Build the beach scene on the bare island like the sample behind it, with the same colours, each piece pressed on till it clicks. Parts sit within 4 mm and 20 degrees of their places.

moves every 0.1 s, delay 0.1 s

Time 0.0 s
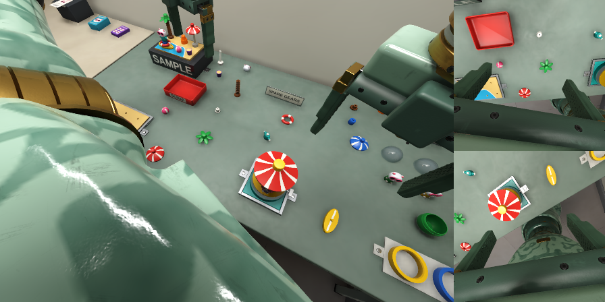C560 R540553277500600500567500426110e586490223 L476562358500600501568500426110e410529339 E548560

hold
E492499
E470496
E439491
E406486
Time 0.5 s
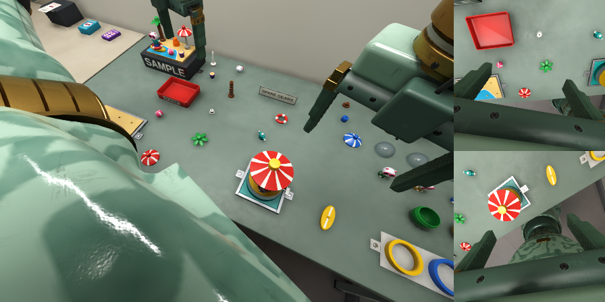C560 R537553280500600500572500431110e587490229 L468562356500600501572500431110e402529333 E544560

E379482
E361479
E355478
E360479
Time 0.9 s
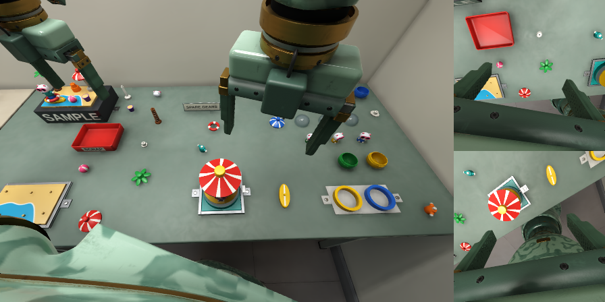C555 R508555292500600500597500476110e577491273 L410564324500600501597500477110e365530271 E514555

E377482
E404486
E439491
hold
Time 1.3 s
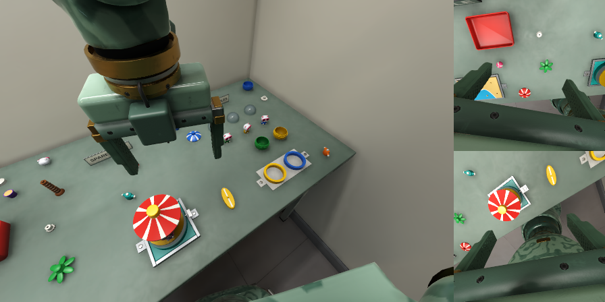C551 R476556289500600500596500528110e545493306 L375565268500600500596500528110e362532200 E484551

hold
hold
hold
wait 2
R512500505 L513500504500500500460
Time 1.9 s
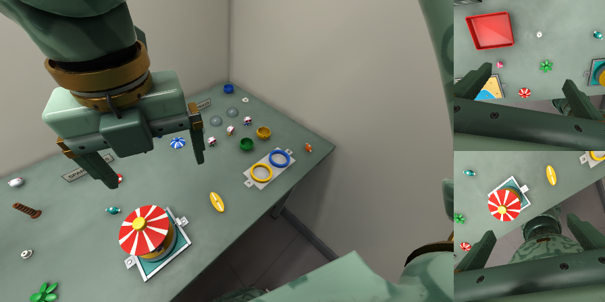C550 R472557287500600500594500534110e540493310 L373565259500600500594500535110e365532190 E480550

R526499512 L527500510500499500460
R540499519 L541498516500498500460
R549499523 L551498519500498500472
R553499525 L556500520500498500500
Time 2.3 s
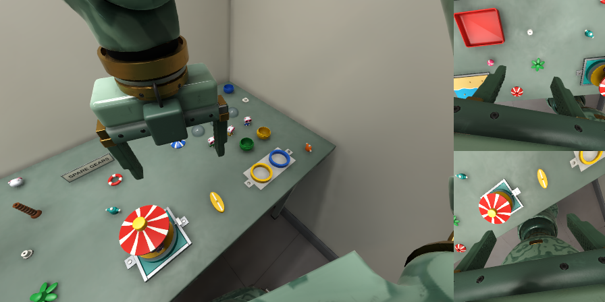C550 R482557292500600500594500534110e551494312 L384565263499600500593501536070e365527195 E480550

R555499526 L558500521500498499500
R557499527 L559500521500498499500
R557499527 L560499522500497499500
R557499526 L560499522
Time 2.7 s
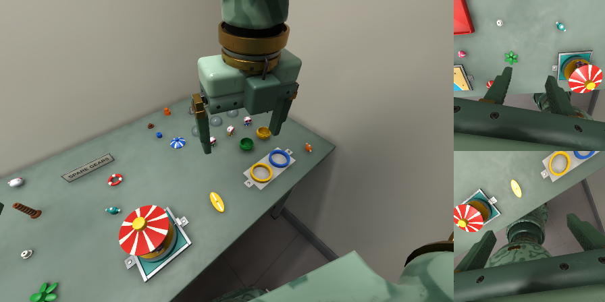C550 R506556303499600500594501534110e578500312 L409565273499600500592501539052e368513214 E480550

R556499526 L559500522501498499500
R554499526 L559501522501497499500e532481553
R552499524 L559502522500497499500e536486552
R545499521 L557510521500498499500
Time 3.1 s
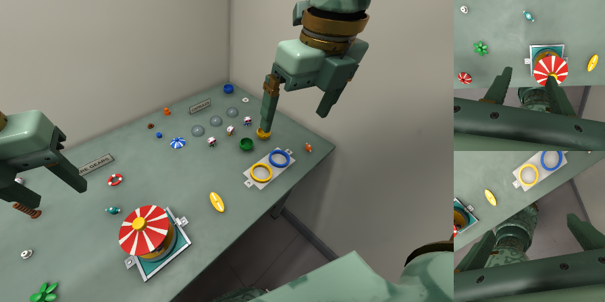C550 R531557315499600499594501534110e602511304 L435566283499600500591501542052e380501238 E480550

R537499518 L555520521501498499500
R527499513 L550530519501498499500
R519499509 L545539517501498499500
R510499505 L540545515501497499500
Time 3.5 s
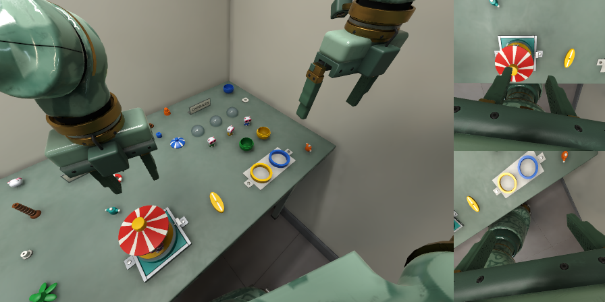C550 R547556322499600499594501534110e612518296 L459574292499600499589501545052e398500259 E480550

L537547514501497499500
L536547514501498499500
L534544513501498499500
L529539511501498499500
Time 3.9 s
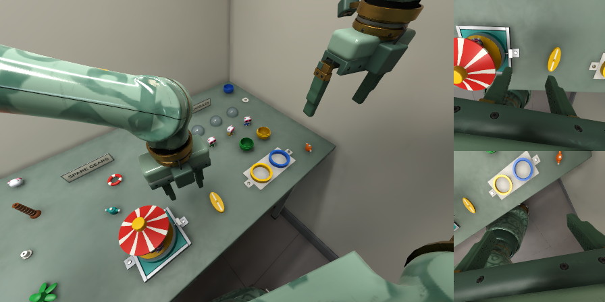C550 R550556324500600499594500534110e614519295 L476595298499600499588501548052e414511275 E480550

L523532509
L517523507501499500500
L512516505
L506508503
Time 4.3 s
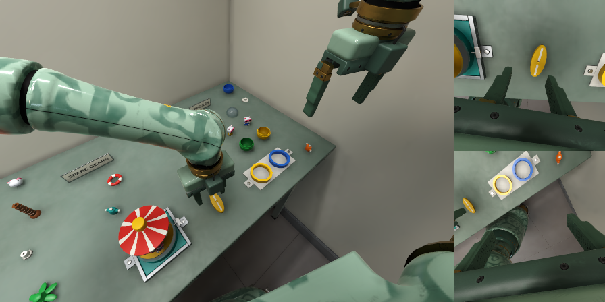C550 R550556324500600499594500534110e614519295 L487609302500600499587501550052e426522281 E480550

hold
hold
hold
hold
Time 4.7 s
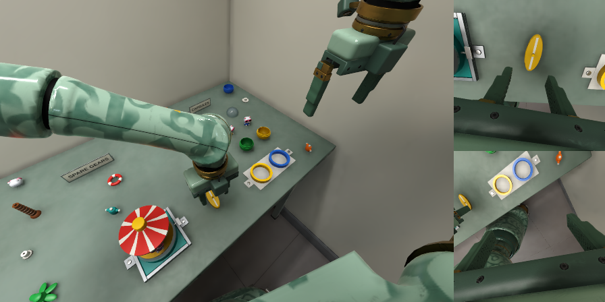C550 R550556324500600499594500534110e614519296 L488611303500600500586500550052e428523282 E480550

L494501509
L489503517
L489504517
L491503513
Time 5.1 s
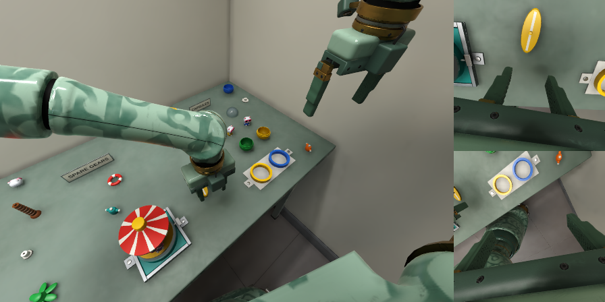C550 R550556324500600499594500534110e613519296 L486612307500600500586500550052e426525282 E480550

L495501507
L499500502
hold
hold
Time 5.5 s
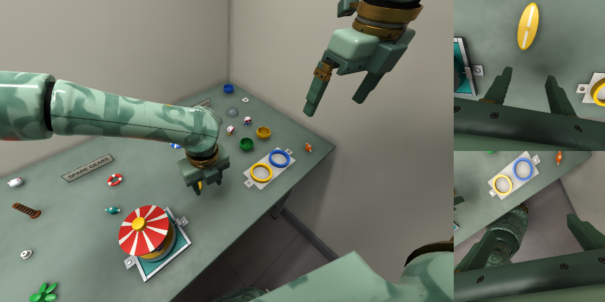C550 R550556324500600499594500534110e614519295 L483613311500600500586500550052e425526282 E480550

L493491506500501499500
L486485514500502499500
L480493519
L478505521500502500500
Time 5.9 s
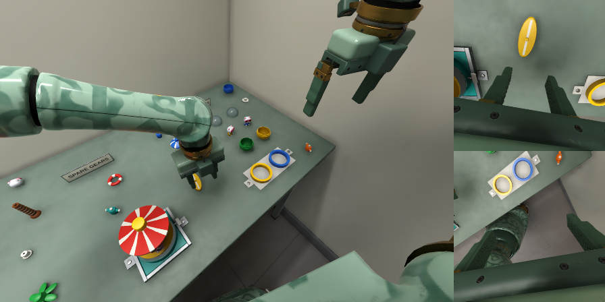C550 R550556324500600499594500534110e614519296 L479609315501600500587499549052e422526281 E480550

L480509519
L486508513
L493504506
hold
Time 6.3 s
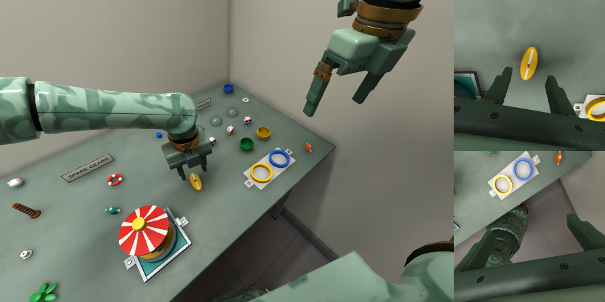C550 R550556324500600499594500534110e614519295 L472613322501600499588500548052e419530281 E480550

hold
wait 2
L500499499500501500500
hold
hold
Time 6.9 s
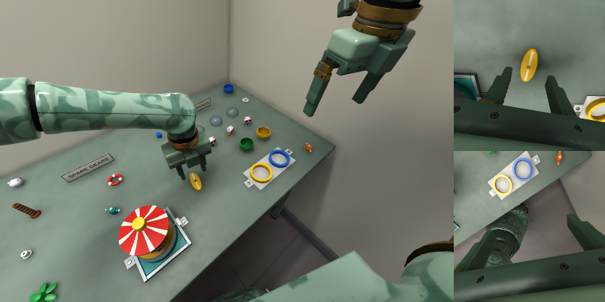C550 R550556324500600499594500534110e614519295 L471613322500600500588500547052e418530281 E480550

L500508499500500500494
L500517499
L500522499
L500522499501500500500
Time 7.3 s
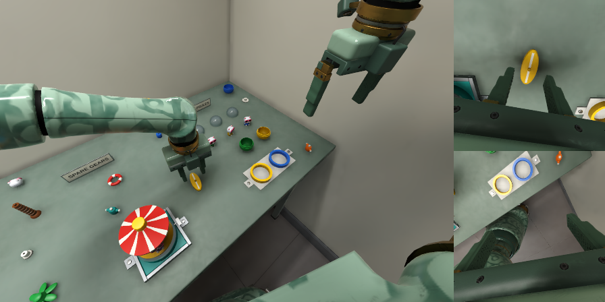C550 R550556324500600499594500534110e614519296 L471616322500600499588500547046e419533281 E480550

L500518499
L500512499
L500506500
hold
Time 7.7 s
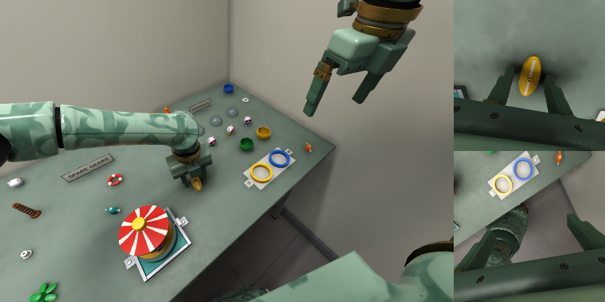C550 R550556324500600499594500534110e614519295 L471624322500600500589500547046e419538282 E480550

hold
hold
L500499499500500500460
L500499499500500500460
L500500500500500500465
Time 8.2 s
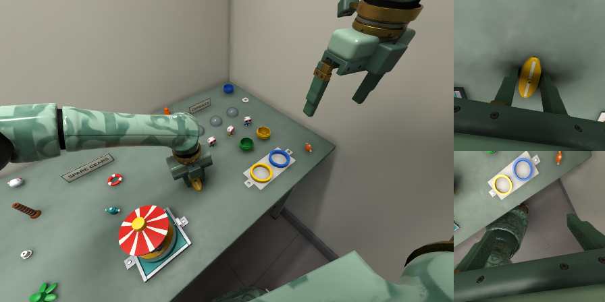C550 R550556324500600499594500534110e614519295 L471625322500600500589500547029e420539282 E480550

L500500500
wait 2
L500491499
L500482499
L500473500
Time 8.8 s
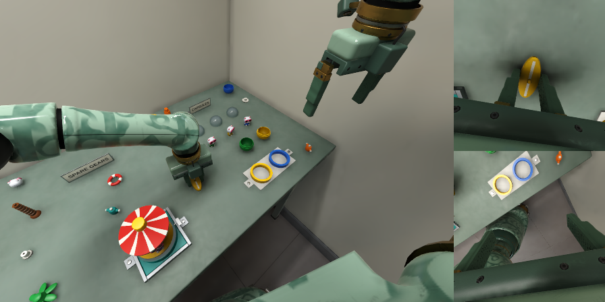C550 R550556324500600499594500534110e614519295 L471624322500600500589500547029e419538282 E480550

L500468500
L500467500
L500471499
L500478500
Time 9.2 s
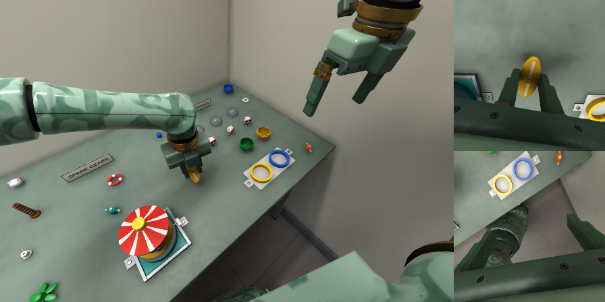C550 R550556324500600499594500534110e614519295 L471611322501600500588499547029e418529281 E480550

L500484500
L500491499
L500497499
hold
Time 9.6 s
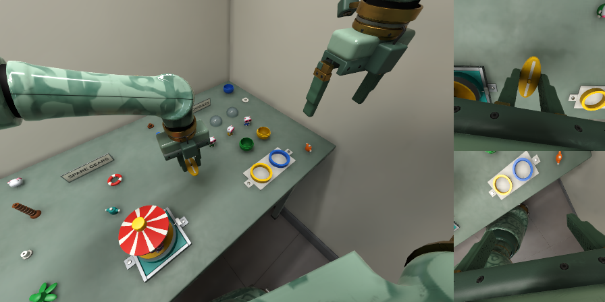C550 R550556324500600499594500534110e614519295 L472603322500600500589500547029e417525280 E480550

hold
hold
B500501503
B500505512
B500510526
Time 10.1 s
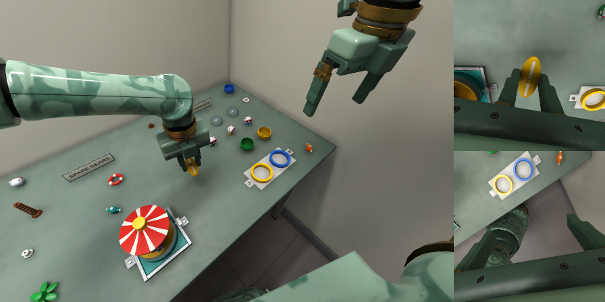C550 R550556324500600499594500534110e614519295 L471603322500600500589500547029e417525280 E480550

B501516539
B501521550
B500524559
B500526566
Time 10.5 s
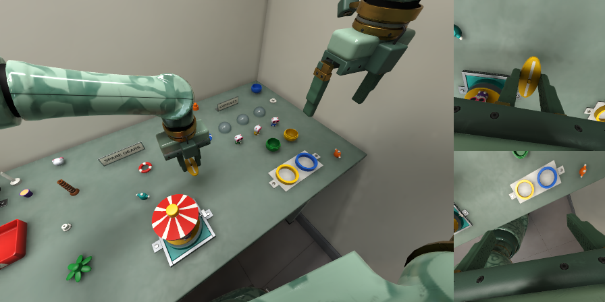C550 R550556323500600499594500534110e617519293 L471604322500600500588500547029e420525282 E480550

B500528571
B500530573
B500530573
B500528570
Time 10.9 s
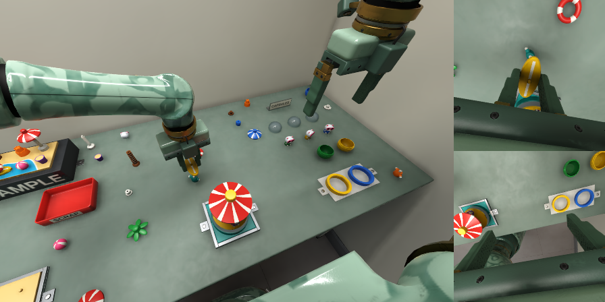C550 R550556323500600499594500534110e618519293 L472604322501600500588500547029e421525282 E480550

B500526565
B500523556
B500519546
B501514535
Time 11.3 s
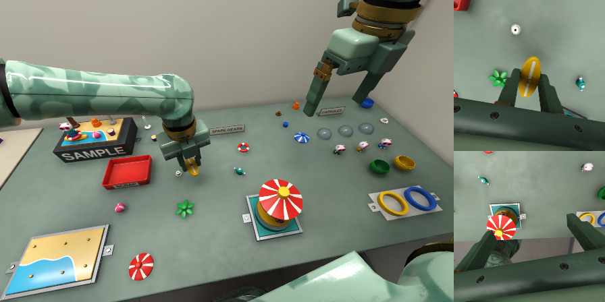C550 R550556324500600499594500534110e617519294 L472604322501600500589499547029e420525282 E480550

B501508522
hold
hold
hold
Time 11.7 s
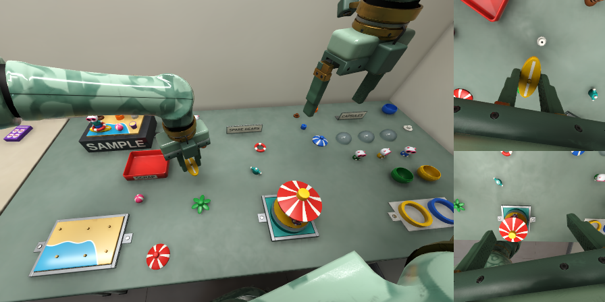C550 R550556324500600499594500534110e614519296 L472603322501600500589499547029e417525280 E480550

hold
hold
hold
hold
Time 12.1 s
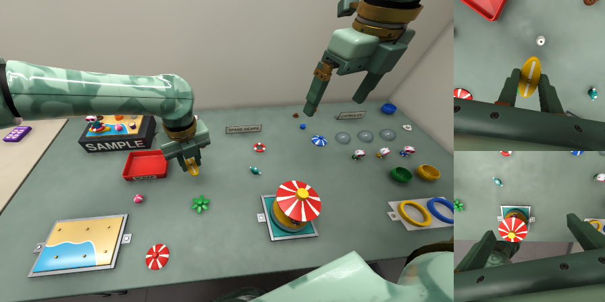C550 R550556324500600499594500534110e614519295 L472603322500600500589500547029e417525280 E480550

R503508509500500500460 L490501493500496500500
R507518519500500500460 L478502485500490500500
R510527528500500500460 L468503478500486500500
R512533535501500500465 L461504473499483500500
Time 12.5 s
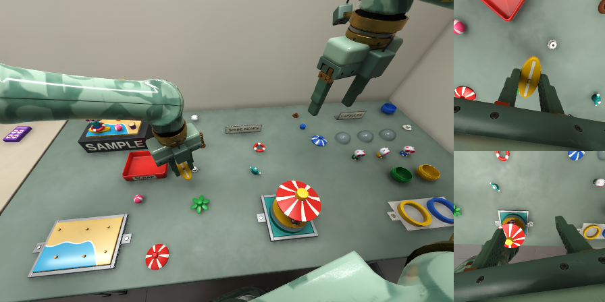C550 R552562329500600499594500534069e614522296 L465604317501600501583499555029e413523278 E480550

R514537540 L456505470499480500500
R515539543 L453506467499479501500
R515540543501500501500 L452506467499479501500
R515540543 L451505467499478500500
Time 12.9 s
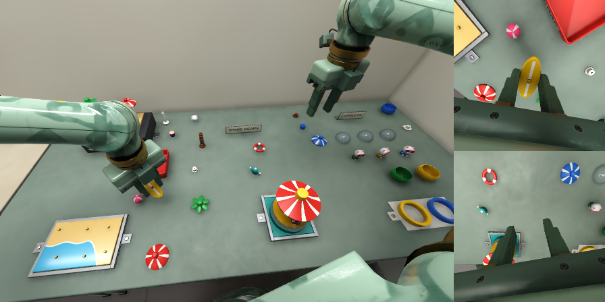C550 R559579347500600499594500534042e613528299 L445607304500600501563499577029e396519267 E480550

R515540543 L451505466499478500500
R515539543 L452506467499479501500
R515539542 L452506467499479501500e462517450
R514537539e479511518 L452506468500479501500e461528443
